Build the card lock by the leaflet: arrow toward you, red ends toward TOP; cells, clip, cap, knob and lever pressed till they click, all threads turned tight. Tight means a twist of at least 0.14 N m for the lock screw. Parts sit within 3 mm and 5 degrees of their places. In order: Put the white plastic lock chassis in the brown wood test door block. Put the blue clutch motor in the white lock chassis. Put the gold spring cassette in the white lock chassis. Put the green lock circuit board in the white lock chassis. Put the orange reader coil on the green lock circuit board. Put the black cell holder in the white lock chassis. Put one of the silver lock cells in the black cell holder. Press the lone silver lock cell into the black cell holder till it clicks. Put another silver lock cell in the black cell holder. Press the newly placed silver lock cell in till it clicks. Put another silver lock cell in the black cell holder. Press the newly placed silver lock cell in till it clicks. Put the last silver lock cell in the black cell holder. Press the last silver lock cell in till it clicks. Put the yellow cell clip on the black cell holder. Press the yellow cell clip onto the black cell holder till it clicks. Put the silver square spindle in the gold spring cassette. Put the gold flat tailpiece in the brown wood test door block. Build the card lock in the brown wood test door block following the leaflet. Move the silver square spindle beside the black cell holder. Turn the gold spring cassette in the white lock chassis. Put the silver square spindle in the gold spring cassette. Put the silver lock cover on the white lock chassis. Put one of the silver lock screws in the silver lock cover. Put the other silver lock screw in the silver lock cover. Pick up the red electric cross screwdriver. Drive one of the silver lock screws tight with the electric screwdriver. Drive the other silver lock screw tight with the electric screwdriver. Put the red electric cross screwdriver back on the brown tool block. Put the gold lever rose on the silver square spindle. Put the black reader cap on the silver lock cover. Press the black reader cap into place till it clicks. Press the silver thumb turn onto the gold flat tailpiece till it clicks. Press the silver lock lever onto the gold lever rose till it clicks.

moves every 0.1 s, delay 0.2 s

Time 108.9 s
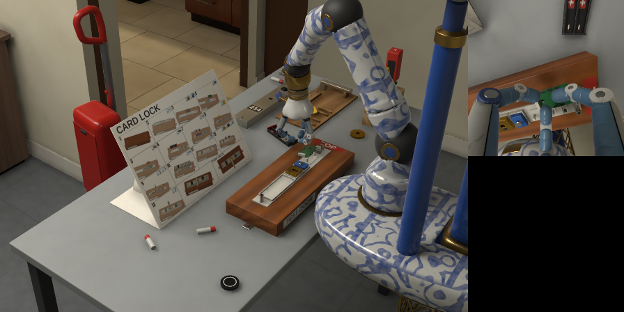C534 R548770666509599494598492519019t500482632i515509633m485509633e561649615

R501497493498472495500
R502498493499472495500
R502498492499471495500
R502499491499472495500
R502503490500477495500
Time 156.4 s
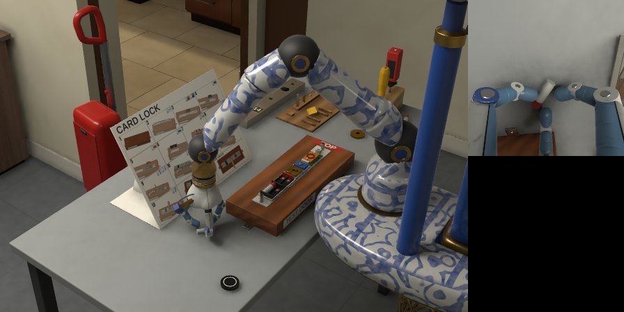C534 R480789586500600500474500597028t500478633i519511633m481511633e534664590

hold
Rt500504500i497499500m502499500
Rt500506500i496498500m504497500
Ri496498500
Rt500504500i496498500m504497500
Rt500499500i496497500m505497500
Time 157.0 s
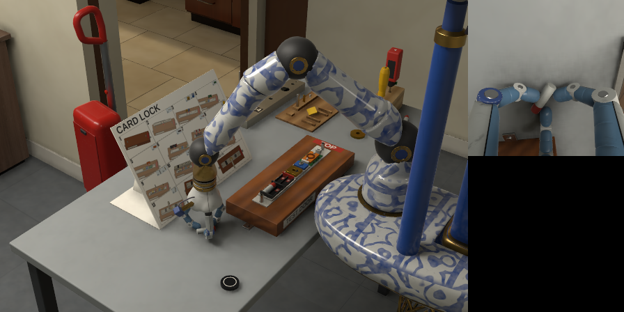C534 R480789586500600500474500597021t500483633i516509633m484509633e533665590

Ri496497500
Ri495497499m505497499
Ri495497499m505497499
Ri495497499m505497499
Ri496497500m505497500
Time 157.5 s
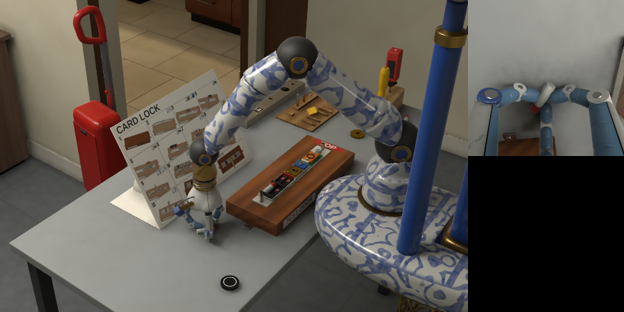C534 R480789587500600500474500597015t500481633i511507633m489507633e533665590

Ri496497500m505497500
Ri495496499m505496499
Rt500501499i495496499
Rt500504498i498497497m502497497
Rt500506497i496496495m505496495
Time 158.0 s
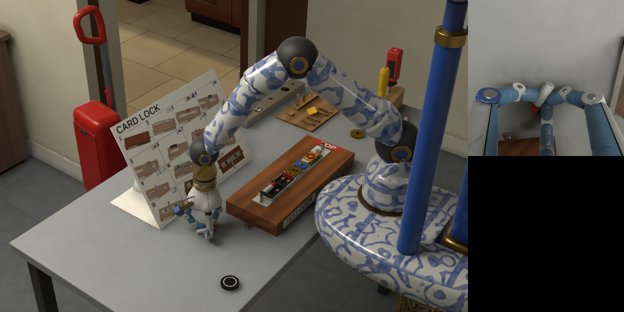C534 R480789587500600500474500597009t500480633i507505634m493505634e533665590

Ri496497495
hold
R500499500
R500497500
R500493500
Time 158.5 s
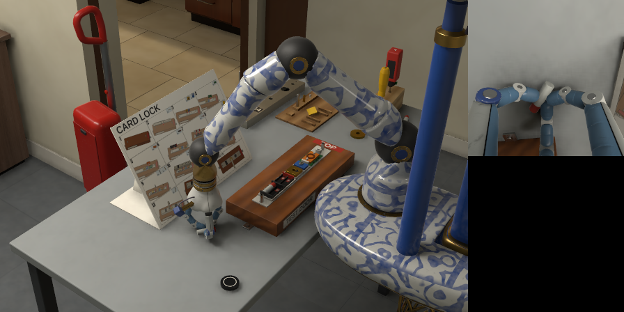C534 R480789586500600500474500597009t500481633i507505633m494505633e533665590

R500488500
R500486501
R501486501
R501491500
hold
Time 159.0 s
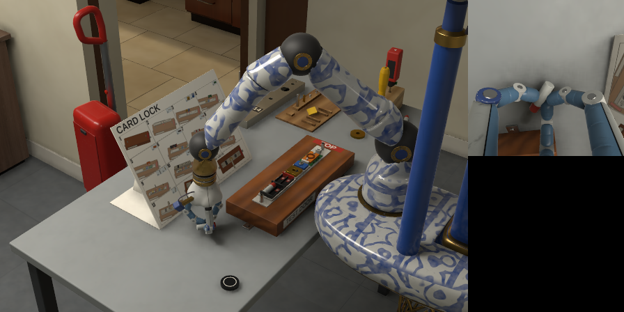C534 R480784587499600500474500597009t500481633i507505633m494505633e536662590

hold
hold
R503490505
R508480511500498500500
R518478523500494500500
R527483535500489499500
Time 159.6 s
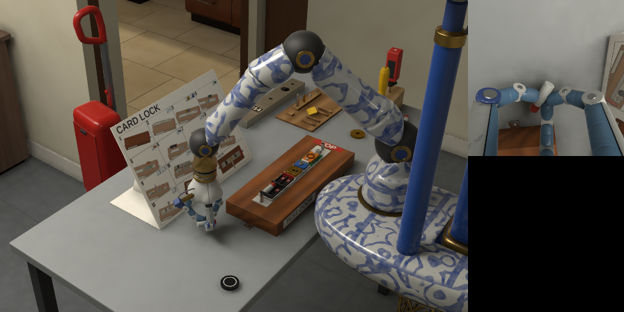C534 R480781588499600500474500596009t500481633i507505633m494505633e539658591

R533488542500485499500
R536491544500483499500
R540492541500481499500
R543491537500480499500
R547491533500480499500
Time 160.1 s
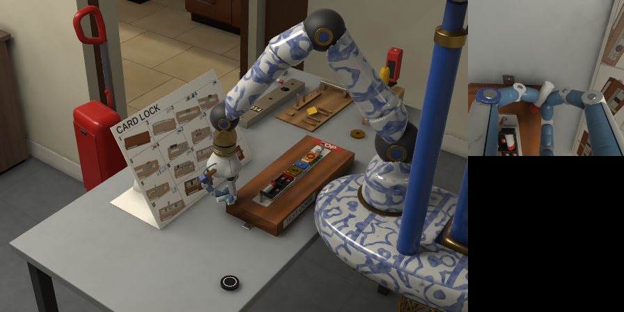C534 R496773606499600500452500588009t500481633i507505633m494506633e553649602

R549492529500481499500
R549493525500484499500
R546495522500487499500
R537501517500491499500
R524505511500495499500
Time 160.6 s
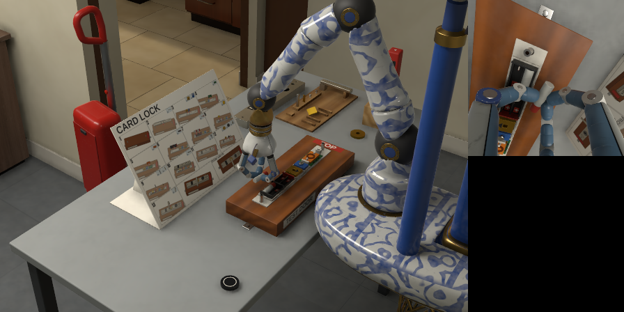C534 R521769621499600499426500567009t500481633i507505633m494506633e571642606

R512505505
hold
hold
hold
R500502501
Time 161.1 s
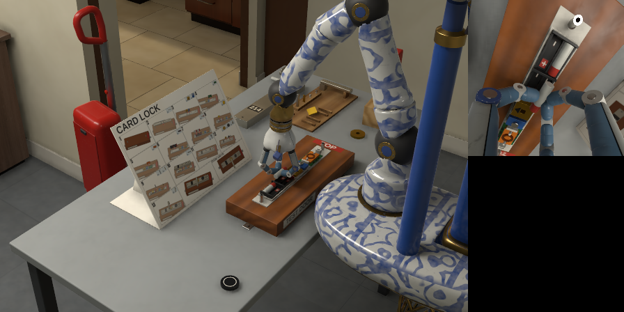C534 R530770625500600499422501562009t500481633i507505633m494506633e573641607

R500505501
R499507501
R500508500
R500508500
R500507500
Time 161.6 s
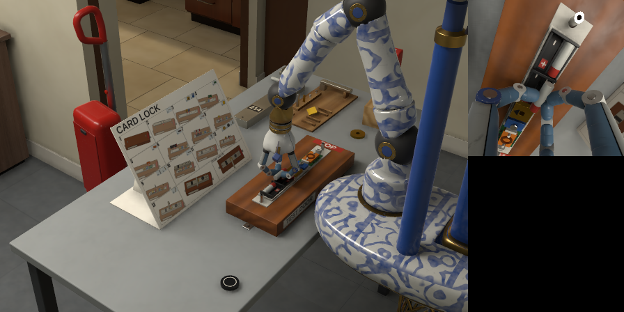C534 R529773626500600499422501562009t500481633i507505633m494506633e571642608

hold
hold
hold
Rt500504498i497497497m503497497
Rt500502498i502500498m497500498
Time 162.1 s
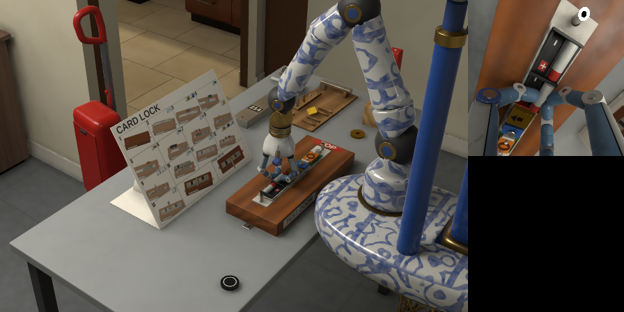C534 R530775626500600499422501562009t500481633i507505633m494506633e569643609

Rt500499499i509504499m490504499
Rt500498500i511505500m488505500
Ri511505501m489504501
Ri505503501m495502501
Ri502501500
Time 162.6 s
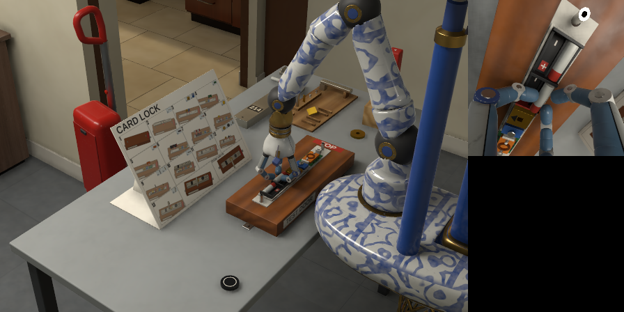C534 R530775626500600499422501562024t500479633i517510632m483510632e569643609

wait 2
R500499500
R501497500
R502496499
R502495498501500500500
R502494498
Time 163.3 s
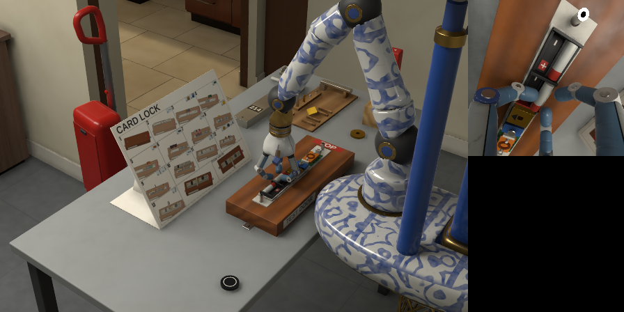C534 R530774625500600499422501562027t500479633i519511632m482510633e570642608

R502493499
R502493499
R502495499
R501497499
hold
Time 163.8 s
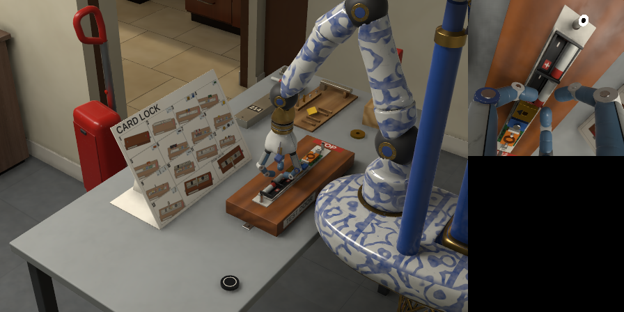C534 R531771625500600500422500562027t500479633i519511632m482510633e573641606

hold
Rt500506500i496498500m505497500
hold
Ri496498500
Rt500504500i496497500m505497500
Rt500504500i496497500m505497500
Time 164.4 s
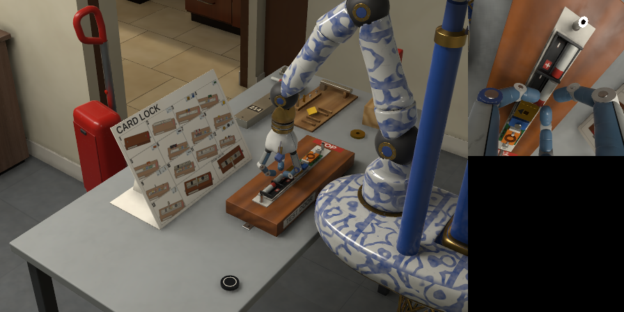C534 R531771625500600500422500562017t500484633i515509632m486508633e573641606

Rt500504500i496497500m505497500
Rt500504500i496498500m505497500
Rt500505500i496498500m505497500
Rt500505500i496498500m505497500
Rt500505500i496498500m504498499
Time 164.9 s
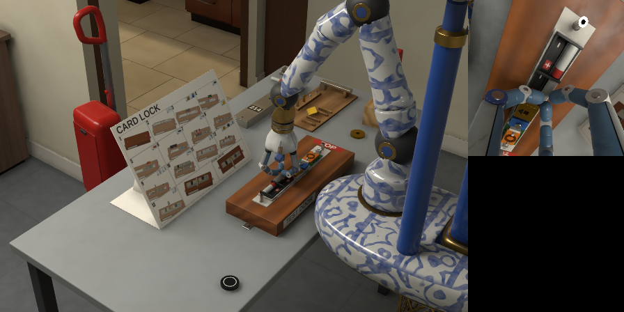C534 R531771625500600500422500562005t500490633i510506633m492504633e573641606

R500502500t500504499i496497500
R500507500t500502499i499499499
R500510500t500504497i496498497m505496496
R500511500
R500509500t500506496i492496494m509494493
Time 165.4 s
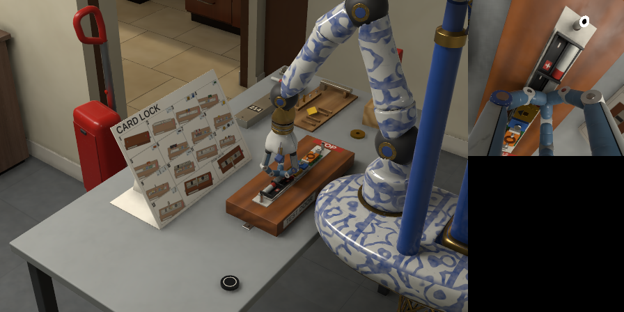C534 R531773625500600500422500562000t500493634i508504633m494504634e572642607

R500506500t500513490i484490485m518489484
R500501500t500511492i486491488m516490487
R500493499t500503497i494496495m506496494
R500486499t500494500i503502500m496502499
R500482499t500491501i506504501m492504500
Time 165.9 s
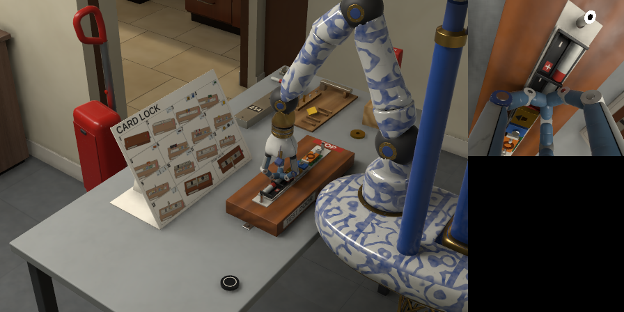C534 R531774625500600500422500562000t500494632i507504632m495503632e571642607

R500486500i506504501
R500493500
hold
hold
hold
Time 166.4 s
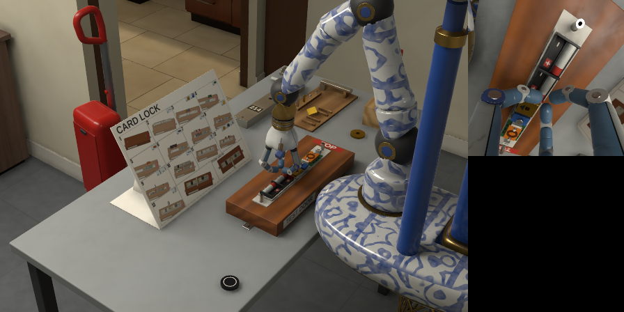C534 R531768624500600500422500562013t500485633i512507632m488507632e575640604

B500499500
B499497500
B498493501
B497489501
B496485502
R500500501 B494481502
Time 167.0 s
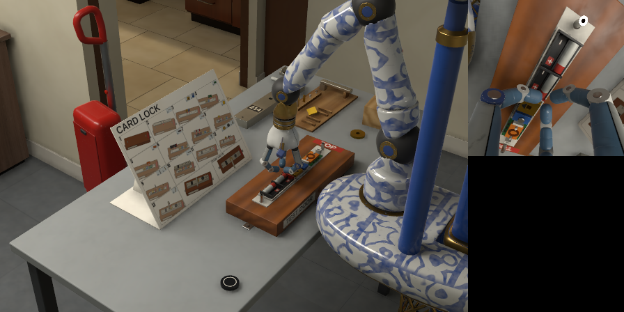C534 R533768626500600500422500562014t500485633i513507632m487508632e577640606

B493478502
B493475502
B492471503
B491468504
B489464504
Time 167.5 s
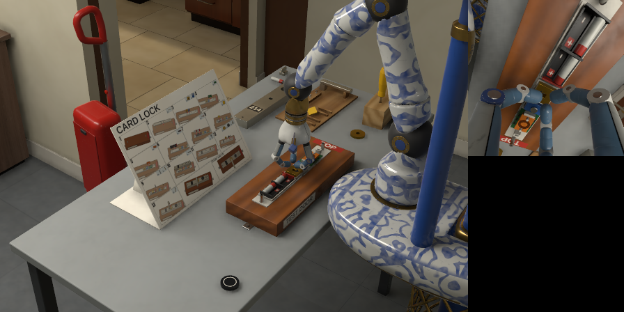C534 R542768633500600500421500562014t500485633i513507632m487508632e587640613

B488461504
B488459504
B488456504
B487454505
B486451505
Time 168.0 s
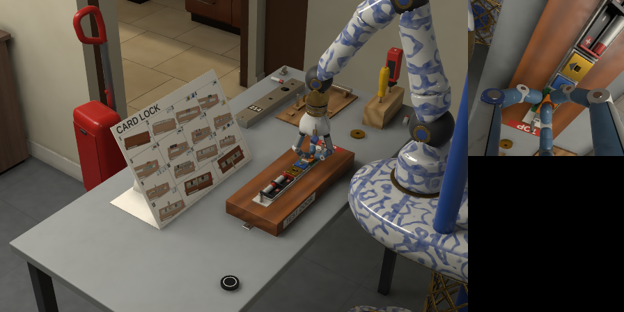C534 R558768645500600500420500560014t500485633i513507632m487508632e603640626

B485450505
B485448505
B485447505
B484446506
B484446506
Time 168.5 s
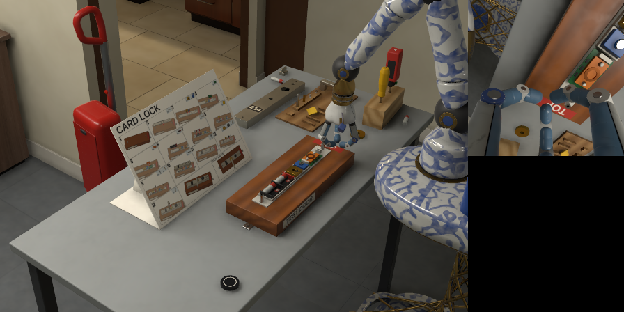C534 R579768661500600500419500559014t500485633i513507632m487508632e624640642

B484444506
B484444506
B484444506
B484445505
B484445505
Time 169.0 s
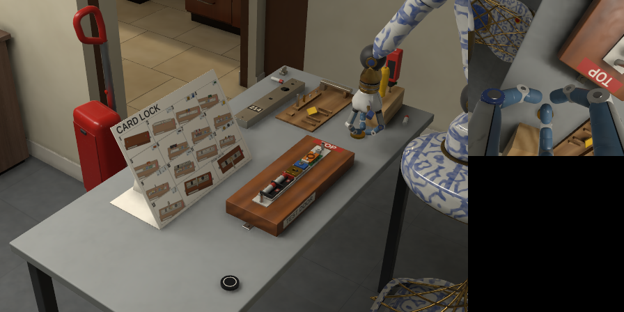C534 R603768680500600500418500557014t500485633i513507632m487508632e647640660

B484445505
B485447506
B485449506
B485450505
B486452505
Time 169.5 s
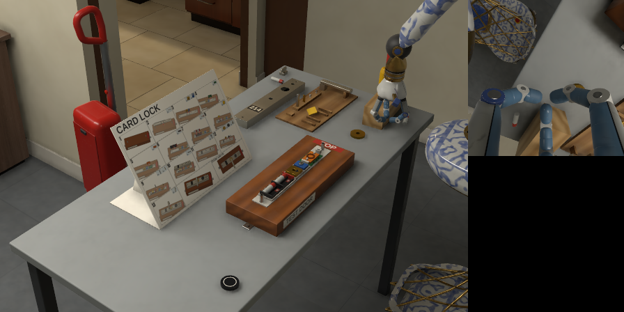C534 R622768695500600500417500555014t500485633i513507632m487508632e668640679

B487454505
B488456504
B488459504
B489462504
B490465504
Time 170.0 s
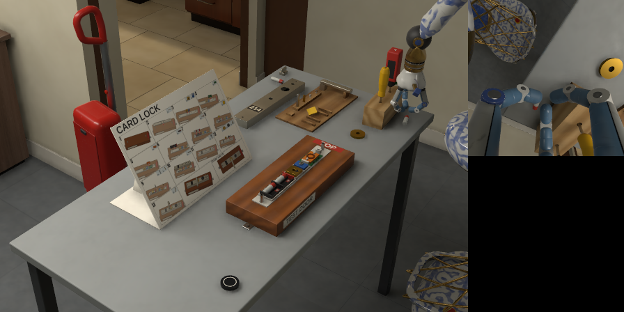C534 R640768711500600500416500554014t500485633i513507632m487508632e686640695

B491468503
B491471503
B492475502
B494479502
B495482502
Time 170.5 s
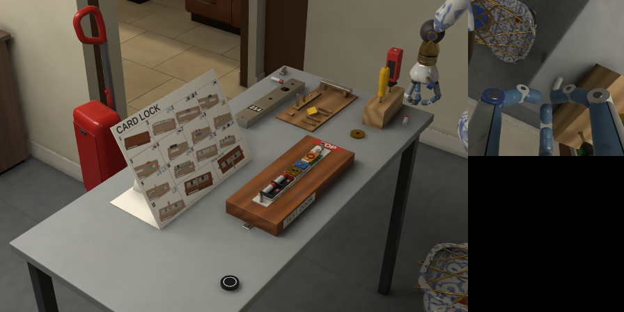C534 R652768721500600500415500553014t500485633i513507632m487508632e698640706

B496485502
B497489501
B498494501
B499497501
B500497504
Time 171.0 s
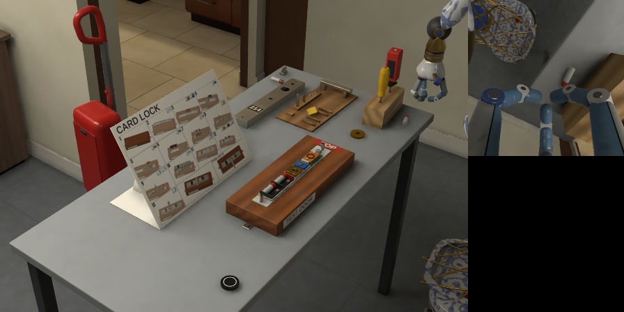C534 R656768726500600500415500553014t500485633i513507632m487508632e703640710

B501494510
B501489517
B502484525
B502479533
B503474541
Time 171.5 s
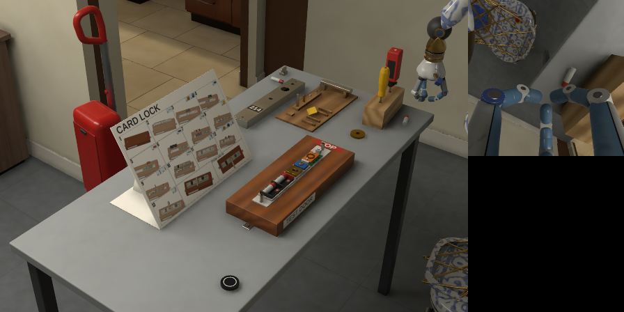C534 R657768726500600500413500549014t500485633i513507632m487508632e704640713

B503470547
B504466554
B505463560
B506459566
B507455571
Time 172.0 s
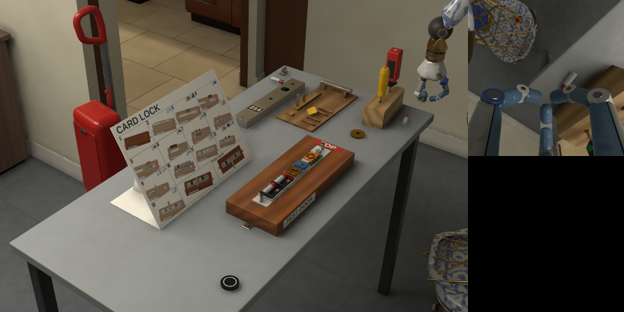C534 R657768725500600500405500530014t500485633i513507632m487508632e706640721

B507452575
B507450578
B508448582
B508447584
B509446586
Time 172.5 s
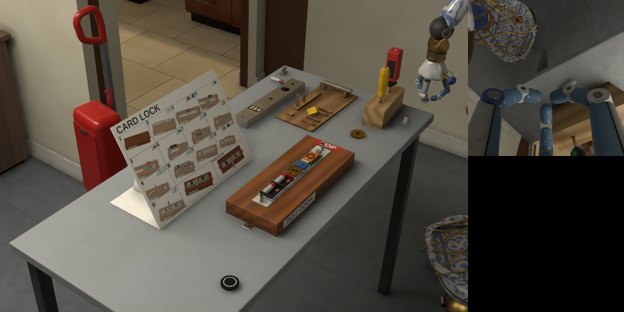C534 R658768725500600500400500506014t500485633i513507632m487508632e706640734

B509445587
B509445588
B508445587
B509445588
B508446585
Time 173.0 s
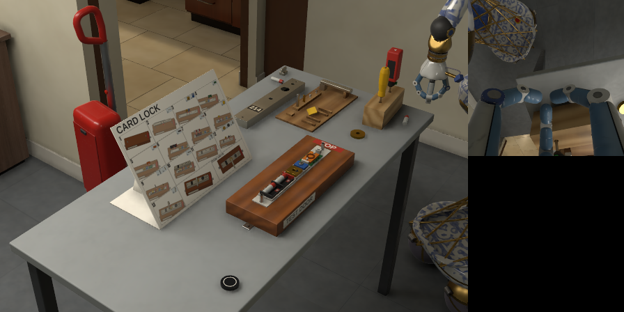C534 R659768725500600500403500474014t500485633i513507632m487508632e701640749

B508448583
B508449580
B507452576
B506455572
B506458568
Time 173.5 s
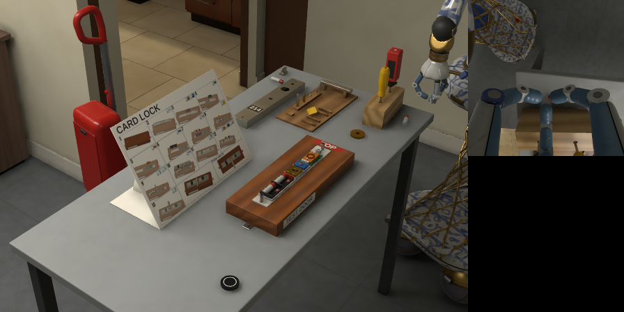C534 R659768726500600500415500447014t500485633i513507632m487508632e693640761

B506461562
B505464556
B504469548
B503473542
B502478535
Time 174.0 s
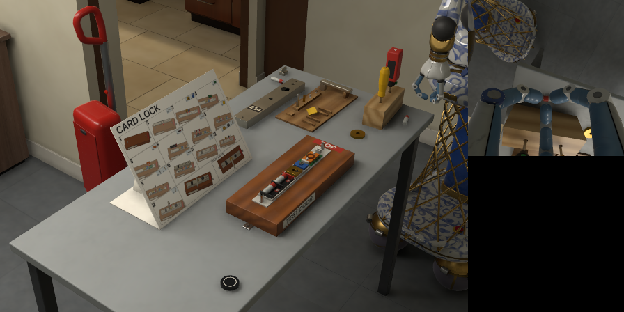C534 R660768726500600500428500430014t500485633i513507632m487508632e686640767

B501482528
B501487520
B501492512
hold
hold
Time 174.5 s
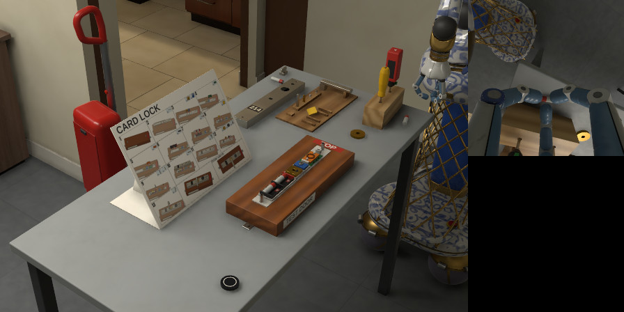C534 R660768726500600500435500424014t500485633i513507632m487508632e682640770

R500498500
R500487500t500494500i505503500m495503500
R500473500500501500500t500493500i506504500m494504500
R501459501500506500500m494503500
R500450501500511500500
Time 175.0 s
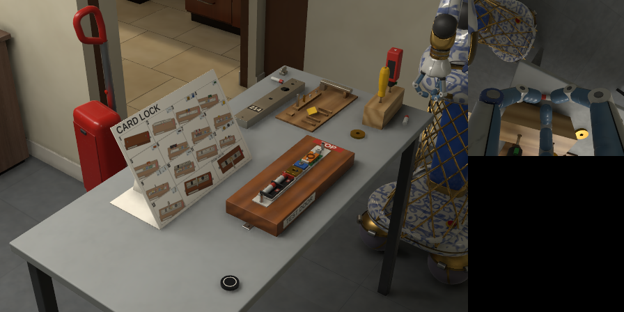C534 R660763726500600500435500424022t500481633i516509632m484509632e685638774

R500444501500516500500
R499443501501519500500i501500500
R496444503501522499500
R489446507501524499500
R477455514500526500500
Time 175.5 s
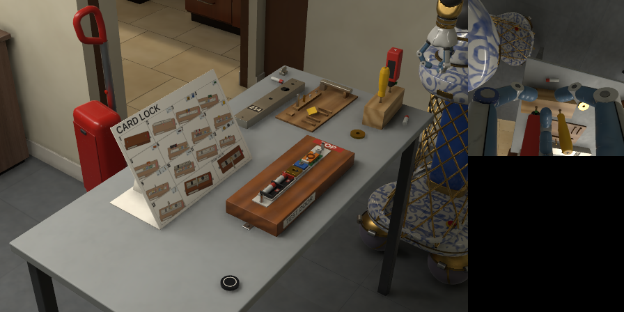C534 R659735727500600500416500446028t500478633i519511632m481511632e699635788

R465466521500527500500
R456481526501529500500
R451492529501530500500
R450498530501531500500
R449500531500532500500
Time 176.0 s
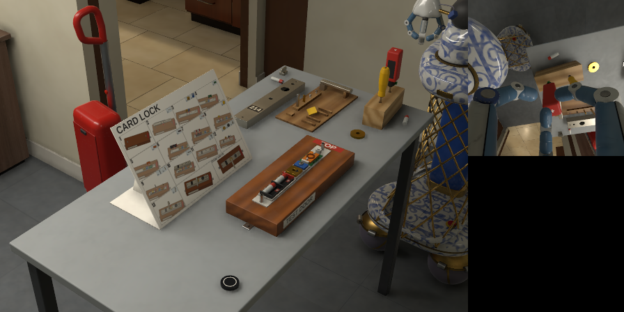C534 R639720739500600499400500497028t500478633i519511633m481511632e700635791

R449502530500533500500
R449505530501534501500
R450509529501534501500
R451515529500534501500
R453521528500534501500
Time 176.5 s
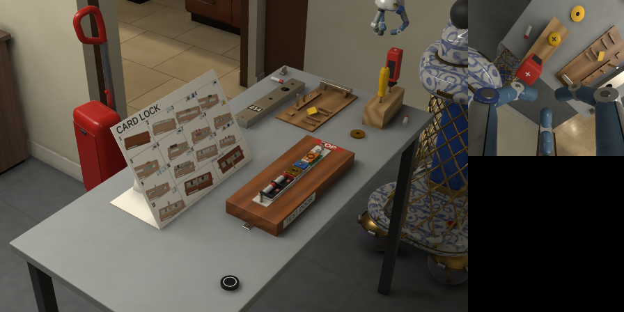C534 R616721753501600500412501548028t500478633i519511633m481511632e687636786

R455526527501534501500
R457530525501534501500
R457532525500534502500
R457534525500533502500
R459533524500532501500
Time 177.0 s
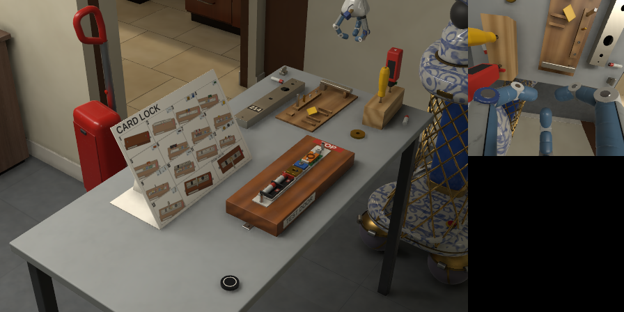C534 R593735767501600500456501590028t500478633i519511633m481511632e667642781

R458534524500531501500
R458534524500530501500
R458534525500529501500
R458534525500528501500e460534503
R459534524501526502500e462536506
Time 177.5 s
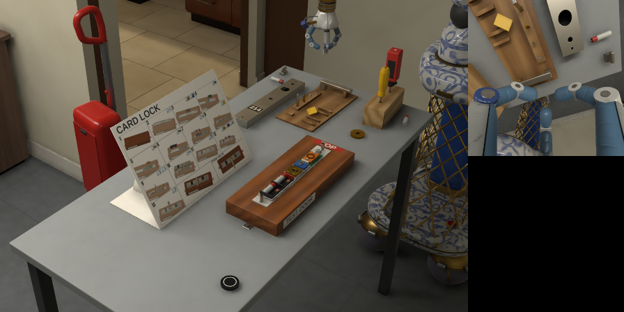C534 R572752780501600499510501600029t500478633i519511633m481511632e646656778

R458534524501525502500
R458534524500522502500
R459534524500520501500
R460534524500517501500
R464533521500513501500
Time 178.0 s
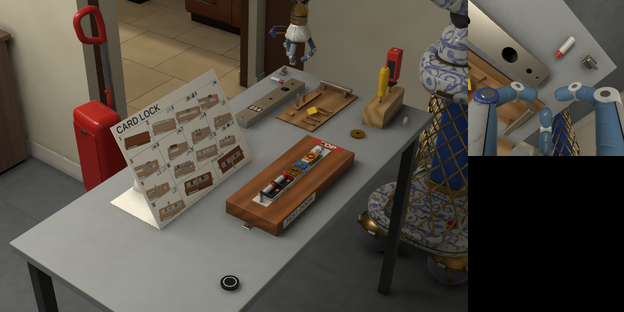C534 R551769792501600500549500587029t500478633i519511633m481511632e626679782

R475531515500508502500
R487527508
R495517502
hold
hold
